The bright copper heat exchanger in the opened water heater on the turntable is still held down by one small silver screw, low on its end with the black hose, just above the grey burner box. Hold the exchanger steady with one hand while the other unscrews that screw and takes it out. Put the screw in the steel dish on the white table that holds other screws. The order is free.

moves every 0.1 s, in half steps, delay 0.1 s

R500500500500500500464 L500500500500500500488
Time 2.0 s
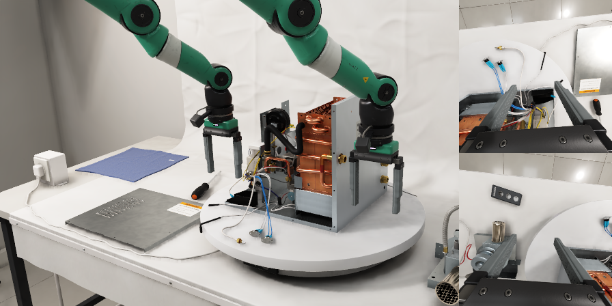C518 R570623514500600500421500561080e528518503 L490622580500600500421500561080e449518567

R497514506501500496500e480522499 L498520488501508494500e478528487
R490532515502502488500e448554499 L490546468504522486500
R481548522503502478500e416578497 L485566447507536475500
R476554525504502472500e404580493 L483568435511544467500
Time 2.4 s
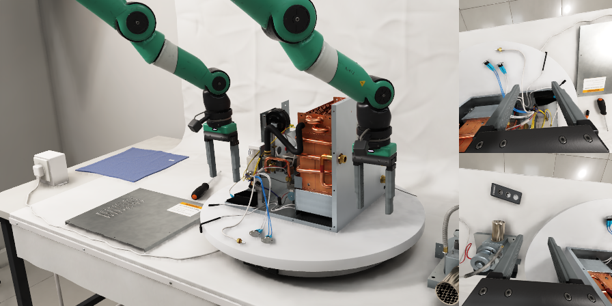C518 R570624515502600500421501561053e526521503 L490625579503600501423502564068e446522565

R476548525504502468500 L491552432512544457500
R474540525507502467500 L497530433513544451500
R470528524509500465500 L503498436514540443500
R464514523511498465500 L508464441513538435500
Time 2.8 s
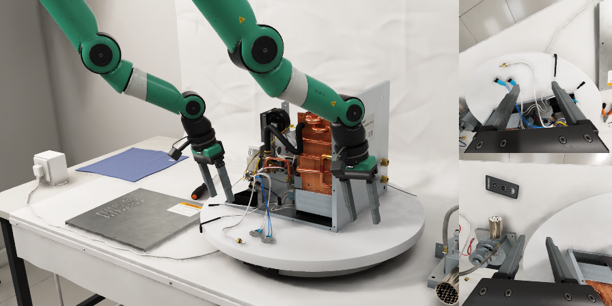C518 R566633520520598503423514563044e511533502 L488634567526596504445512582068e427537556

R460498525513496463500 L516422446514532427500
R454482526513496461500 L523382453511526421500
R448464525516494460500 L527350463509516417500
R444446525518492460500 L530328476505508416500
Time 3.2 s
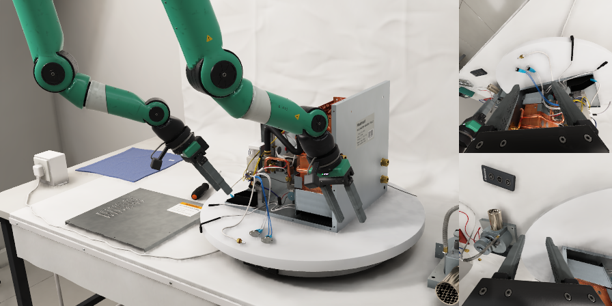C518 R559632524539592509426525563044e491542497 L491622559561579503467523592068e402544551

R440424526520488458500 L532316490503498418500
R438406528522486459500 L532310502497492419500
R436392528524482461500 L535308521489480418500
R438384528523480463500 L536312547479470416500
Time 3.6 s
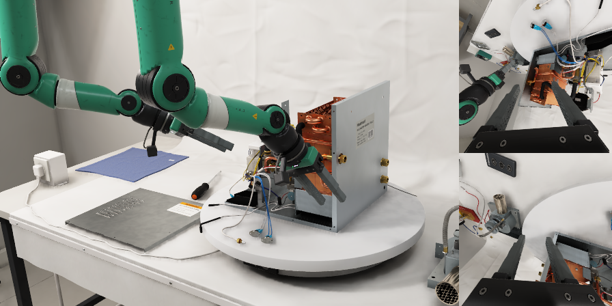C518 R551623527556581519429534562044e470545487 L495597557587550503478532592068e385544548

R439378530521476465500 L532320579467458417500
R441376534519474464500 L526332608457450419500
R438374540517470466500 L512350635448446424500
R435378546515466466500 L499368657443442428500
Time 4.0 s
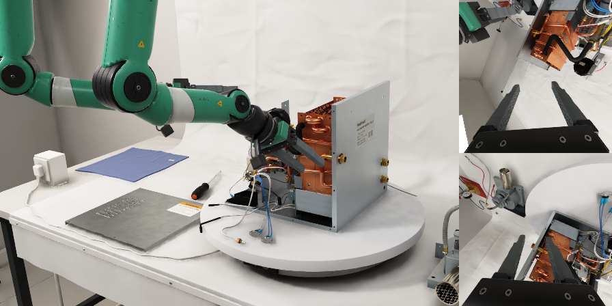C518 R540603532567565535429541558044e455541474 L500569566598509517481555582068e382544548

R429392563509454465500 L480390673441440431500
R422414582499444464500 L465406681439438433500
R418436600491434460500 L448428687436438435500
R412450611488430456500 L436444687434436434500
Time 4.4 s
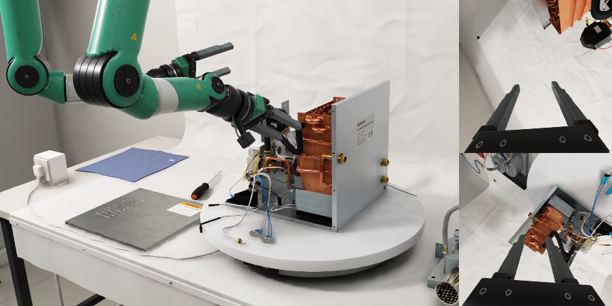C518 R528584542567549556426554540044e451537461 L498547595583482552488586549068e388545548

R412458613486430454500 L424464685435436433500
R410458615488434452500 L415482678433434432500
R412456613491438450500 L409502665433436432500
R414456611495444451500 L408518653432438434500
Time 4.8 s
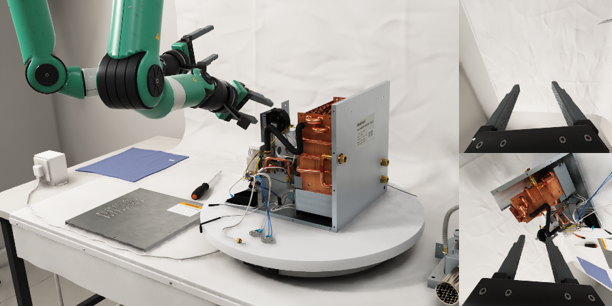C518 R514576560553538576434574509044e461537457 L486541625552482583512598514068e396545551

R416454610498450453500 L411532635432440434500
R419450606502454456500 L417542620434442436500
R422448600505460460500 L427550603434446436500
R422446594507464463500 L437554588434448436500
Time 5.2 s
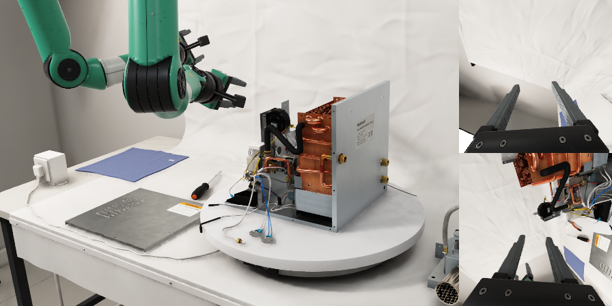C518 R502569575541529587452588493044e469540462 L474545644523499597542590491068e406544556

R425444591509468465500 L452554574436452437500
R426442585509470465500 L464552560438456439500
R429444579511474467500 L479546548439460441500
R429442573512478471500 L491538537441462442500
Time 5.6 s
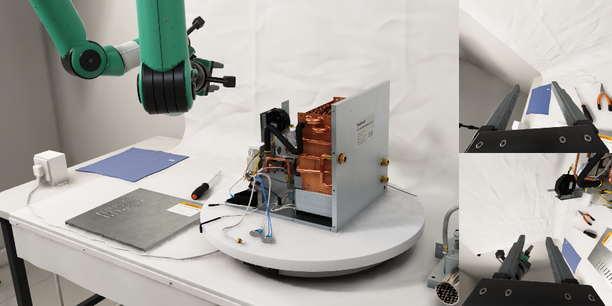C518 R489559591527516595476597490044e473543471 L464555659500534594577560478068e415541564

R432442567512480473500 L504526531443466444500
R435442562511482475500 L513516524445470446500
R438444558511484477500 L524502519447476446500
R440444552513486480500 L530490514448478449500
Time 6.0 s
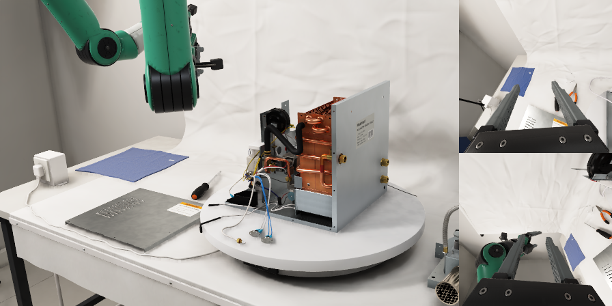C518 R479551601519508598490599494044e473544480 L464559663498559581594530481068e422535574

R454456540510488485500 L527484510459484458500
R472472524 L518488504
R488488511503496496500 L508494501
R496498501 L502500500496500497500
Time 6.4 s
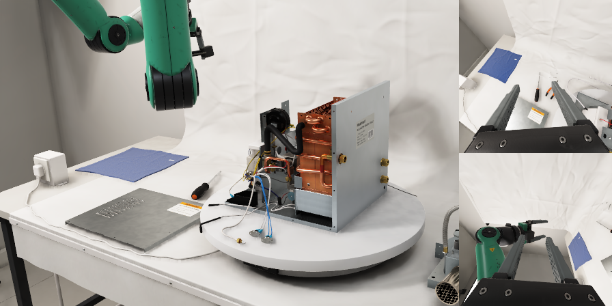C518 R471543609513500599500600500044e473545487 L468557665508576565599501487068e425529583

hold
hold
hold
B500501499
B501509494
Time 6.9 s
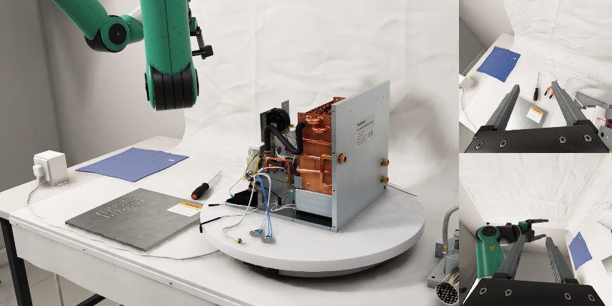C518 R471543609513500599500600500044e473545487 L469557665508577564599500487068e425529584

B503523485
B505539474
B507552465
B509560459
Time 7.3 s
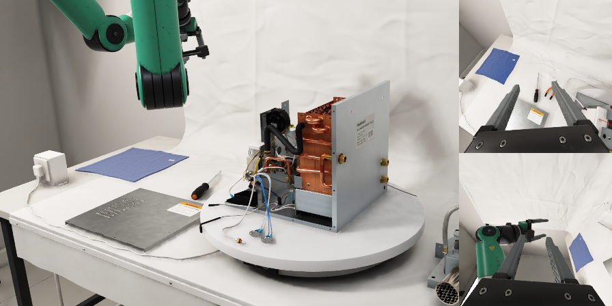C518 R469543613516500599500600500044e466545491 L469557669511577563599500483068e422529589

B510564457
B509562457
B508556461
B506545468
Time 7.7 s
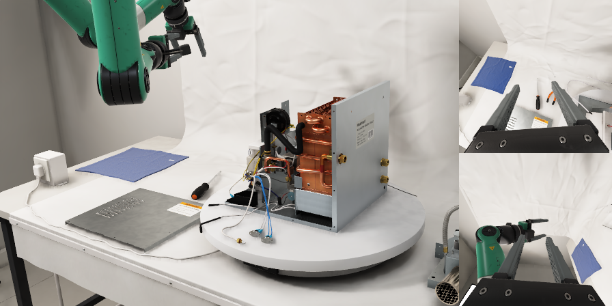C518 R462543626527500596500600500044e446545505 L469557683518577562596500472068e414529608

B505532478
B502516489
hold
hold
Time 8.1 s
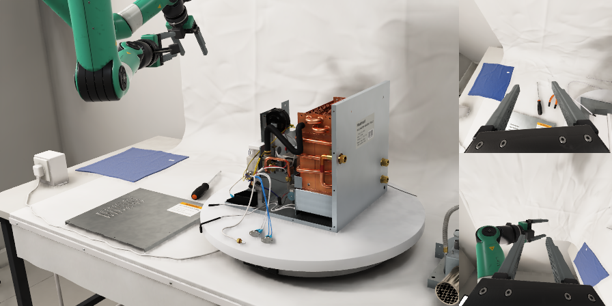C518 R460543635534500594500600500044e435545515 L470557690522577560594500466068e410529620

hold
hold
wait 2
R500504500 L500504500
R500510500e500510500 L500510500e500510500
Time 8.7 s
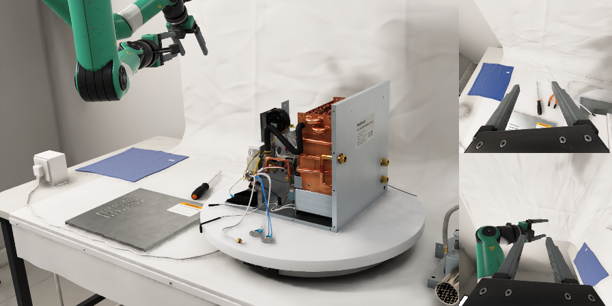C518 R460543634534500594500600500044e435545515 L470557690522577560594500466068e410529619

R500520500e500520500 L500520500e500520500
R500530500e500534500 L500530500e500532500
R500540500e500544500 L500540500e500542500
R500552500e500550500 L500550500e500550500
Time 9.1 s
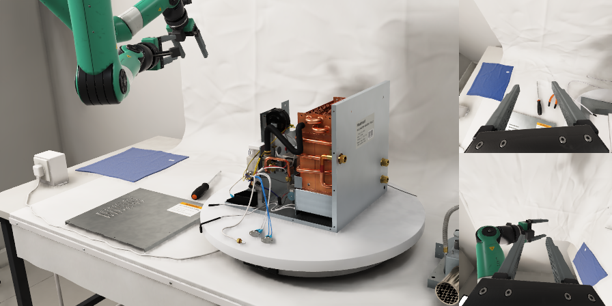C518 R460545634534500594500600500044e435547515 L470559690522577560594500466068e410531619

R500562500e500554500 L500560500e498556500
R500568500e500556500 L500568500e498558498
R500566500e500556500 L500566500e498558498
R500560500e500556500 L500562500e498558500
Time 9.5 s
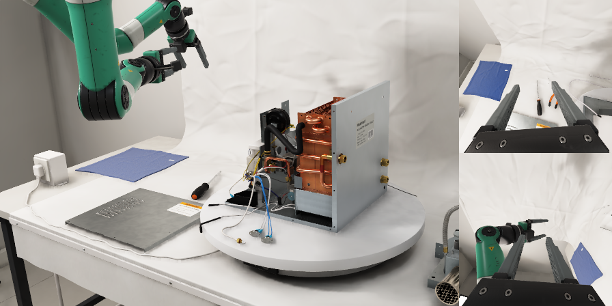C518 R460555634534500594500600500044e435556515 L470569690522577560594500466068e410540619

R500556500e500556500 L500556500e500556500
R500556500e500556500 L500556500e500556500
R500556500e500556500 L500556500e500556500
R500556500e500556500 L500554500e500556500
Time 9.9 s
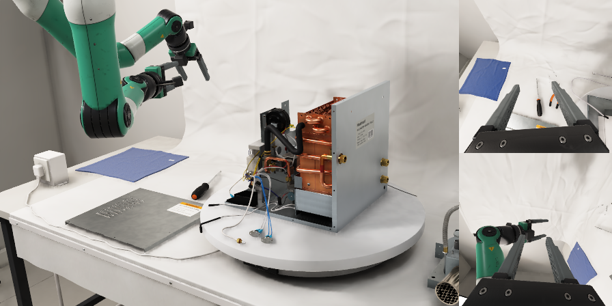C518 R460564634534500594500600500044e435565515 L470579690522577560594500466068e410549619

R500556500e500556500 L500556500e500556500
R500554500e500556500 L500554500e500556500
R500556500e500556500 L500558500e500556500
R500556500e500556500 L500556500e500556500
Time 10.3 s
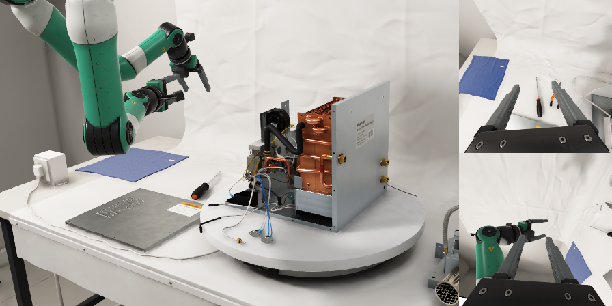C518 R460572634534500594500600500044e435574515 L470587690522577560594500466068e410558619

R500556500e500556500 L500554500e500556500
R498556500e500556500 L500556500e500556500
R498554500e500556500 L500554500e500556500
R500556500e500556500 L500556500e500556500
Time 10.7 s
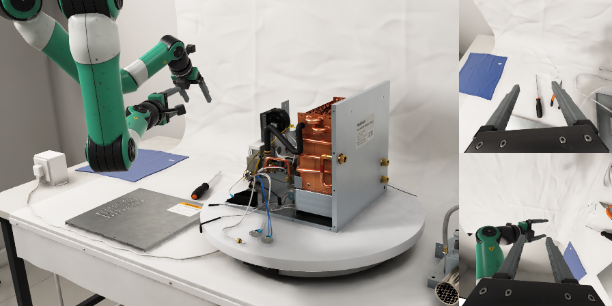C518 R460582634534500594500600500044e435583515 L470597690522577560594500466068e410567619

R500554500e500556500 L500554500e500556500
R500556500e500556500 L500556500e500556500
R500556500e500556500 L500556500e500556500
R500556500e500556500 L500556500e500556500
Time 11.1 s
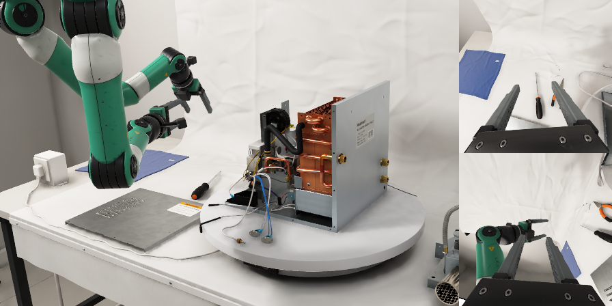C518 R460591634534500594500600500044e435592515 L470606690522577560594500466068e410576619

R500556500e500556500 L500556500e500556500
R500556500e500556500 L500556500e500556500
R500556500e500556500 L500556500e500556500
R500556500e500556500 L500554500e500556500
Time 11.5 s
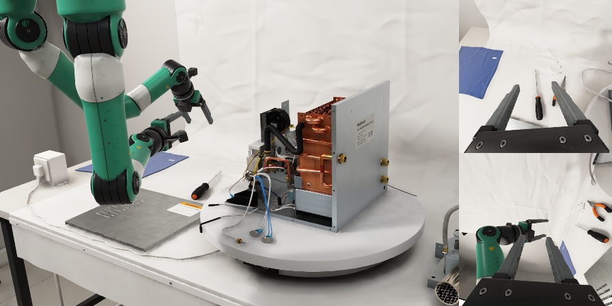C518 R460599634534500594500600500044e435601515 L470614690522577560594500466068e410585619

R500556500e500556500 L500556500e500556500
R500556500e500556500 L500554500e500556500
R500554500e500556500 L500554500e500556500
R500548500e500556500 L500548500e502554500
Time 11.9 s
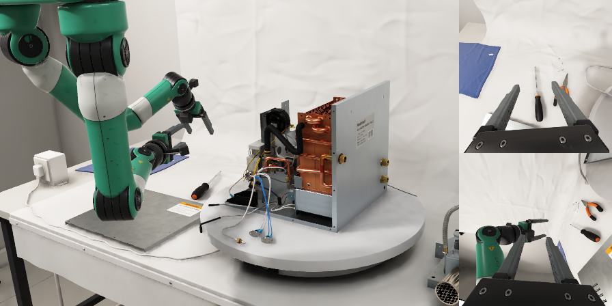C518 R460609634534500594500600500044e435610515 L470624690522577560594500466068e410594619

R500540500e500552500 L500538500e504550503
R500528500e500538500 L500528500e502536502
R500516500e500522500 L500516500e502522500
hold
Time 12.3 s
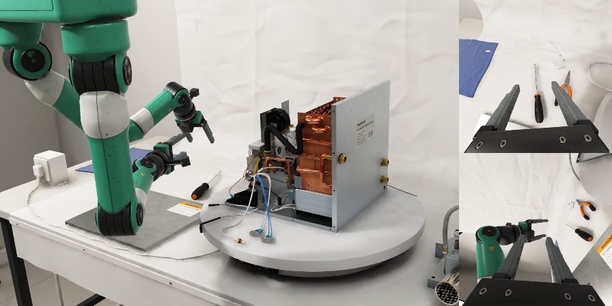C518 R460617634534500594500600500044e435619515 L470631690522577560594500466068e410603619

hold
R500502500
hold
L500502500
hold
L500506500500500500497
L500526500
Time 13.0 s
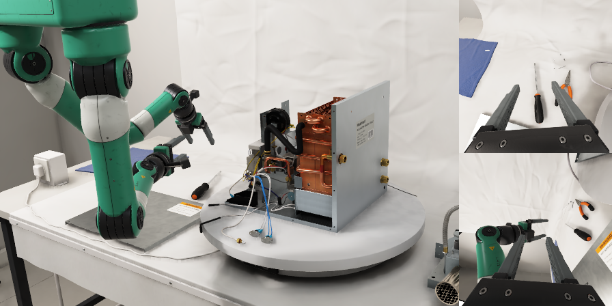C518 R460617634534500594500600500044e435620515 L470632690522577560594500466068e410604620

L500552500
L500582498500500500497
L498600498500498500493
L498612498
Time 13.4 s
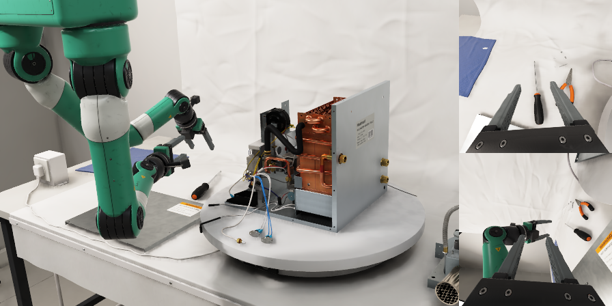C518 R460617634534500594500600500044e435620515 L470638690522577560594500466062e409605619

L498614498
L498616498
L498612498
L498598498
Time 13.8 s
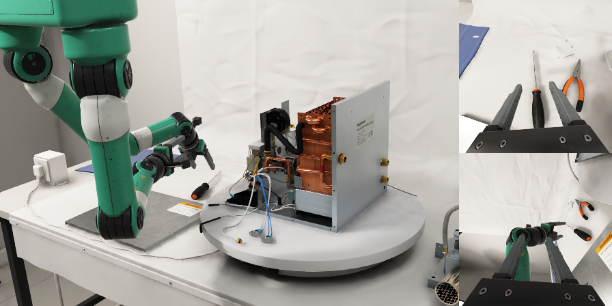C518 R460617634534500594500600500044e435620515 L470656690521577561594500467058e407606617

L500578498500500500497
L500554498
L500536500
L500520500
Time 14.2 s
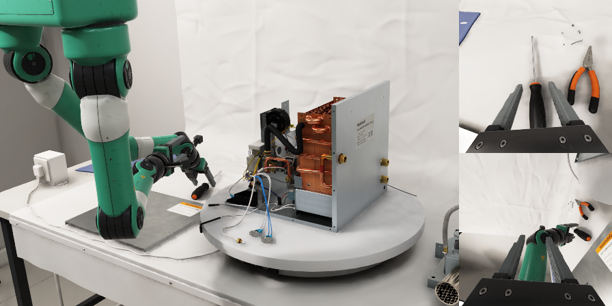C518 R460617634534500594500600500044e435620515 L470671689521577561594500467055e409604619

hold
hold
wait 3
L500500500500500500460
L500500500500500500460
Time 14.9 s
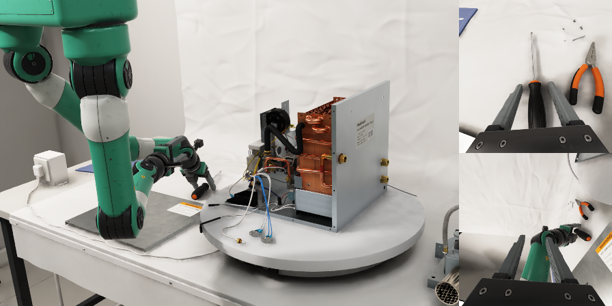C518 R460617634534500594500600500044e435620515 L470673689521577561594500467055e410604619

L500500500500500500460
hold
L500500500500500500460
hold
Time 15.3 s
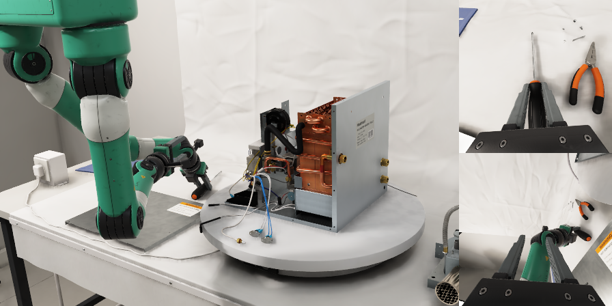C518 R460617634534500594500600500044e435620515 L470673689521577561594500467025e410604619

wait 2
L500486500
L500470500
L500440500
R500502502 L498416500
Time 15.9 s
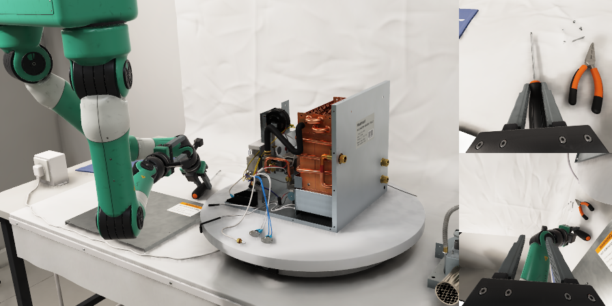C518 R460617634534500594500600500044e435620515 L470672689521577561594500467024e410604619

R501506510 L495396495
R501514522 L489388488
R502528543 L483386479
R504540561 L479388473500500500500
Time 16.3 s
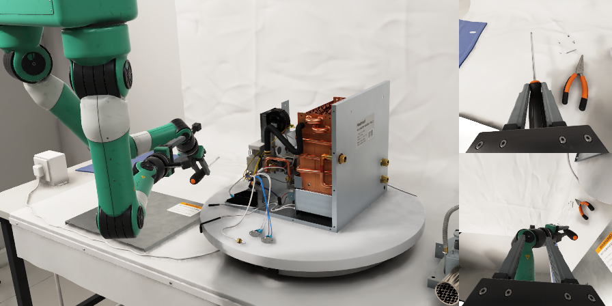C518 R460618635534500594500600500044e435620516 L469659689521577560594500467024e406607617

R504550573 L476390470
R504550577 L476396470
R503544565 L479416475
R503534549 L485438480
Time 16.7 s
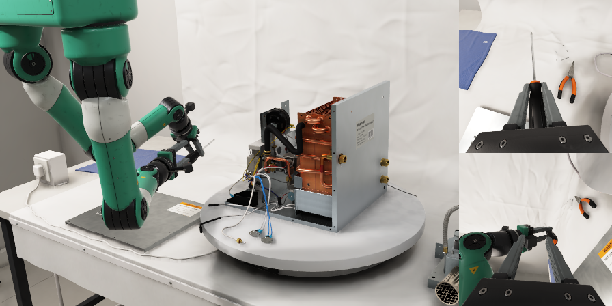C518 R461625646534499594500600501044e436619527 L465639684522577561594500466024e404609614

R502522527 L491464489
hold
hold
hold
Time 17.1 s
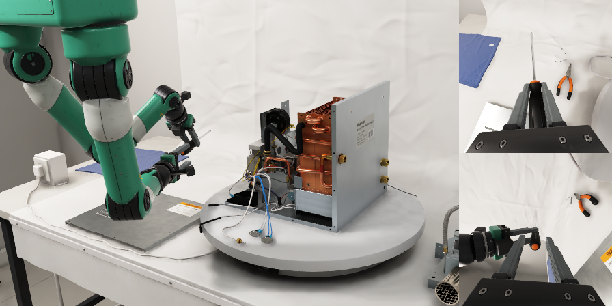C518 R461629652534500594500600500044e436618534 L463631681521577561594500467024e405608614

hold
R495500522
R490500545500498500500
R484498571
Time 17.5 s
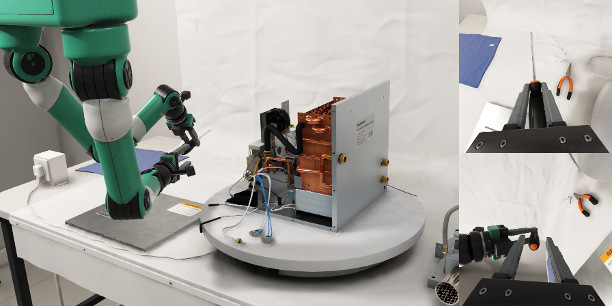C518 R461630653534500594500600500044e436618534 L463631681521577561594500467024e405608614

R485498583
R493500582
R504502577
R512502562
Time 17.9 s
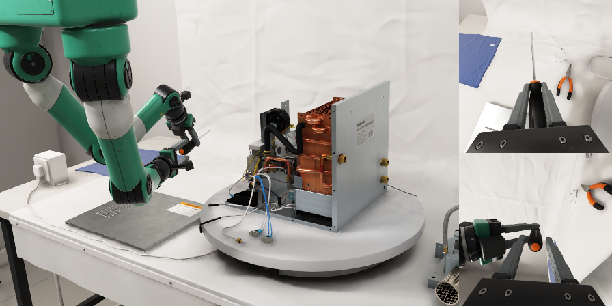C518 R459629666533499594500600501044e436613547 L463631681521577561594500467024e405608614

R514502546
R508502527
R504502513
hold
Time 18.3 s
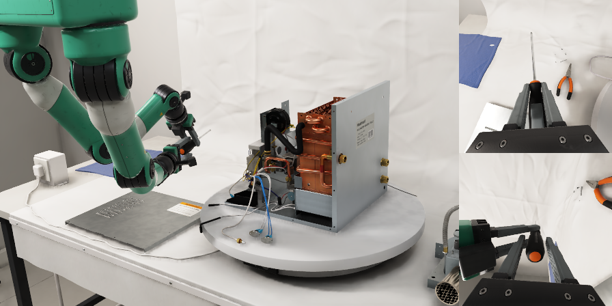C518 R460629673533499594500600501044e437607558 L463631681521577561594500467024e405608614

hold
hold
R500500500500500500460
R500500500500500500460
R500500500500500500460
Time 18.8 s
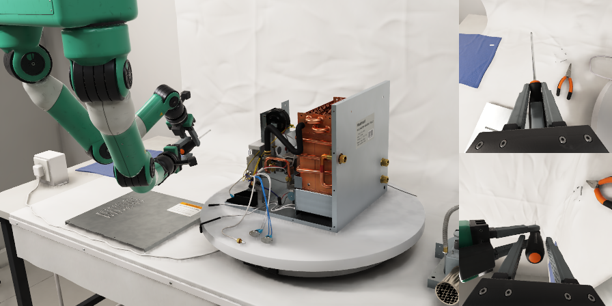C518 R461629673533500594500600500039e437607558 L463631681521577561594500467024e405608614

R500500500500500500468
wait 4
L500500500500500500524
hold
hold
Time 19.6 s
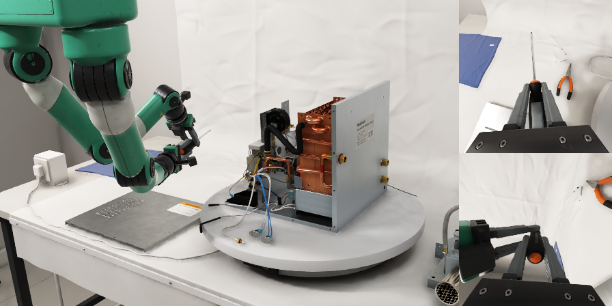C518 R461629673533500594500600500027e437607558 L463631681521577561594500467024e405608614

hold
hold
hold
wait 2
L500492500500500500503
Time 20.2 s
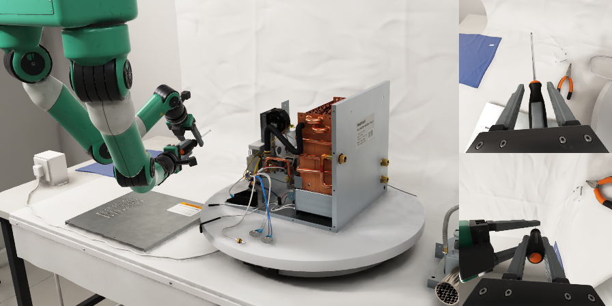C518 R461629673533500594500600500027e437607558 L463631681521577561594500467048e405608614

L500480500
R497500492 L502454500500500500510
R493500479 L504428499
R486498452500502500500 L513408492502502498500
